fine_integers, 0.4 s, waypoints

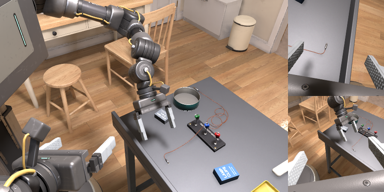R 436 -217 387, 7 89 -45, 97 4 24, 110. L 552 67 130, 42 -54 -74, -70 -70 11, 110. Camera 616 -482 778, -16 73 -67, 98 21 0
43581,-21686,38658,-14407,-17340,-11439,11000,55153,6690,12952,24441,-9512,8783,11000

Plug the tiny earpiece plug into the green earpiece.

43553,-21672,38683,-14407,-17343,-11441,11000,56221,6986,10984,25183,-10905,8690,11000
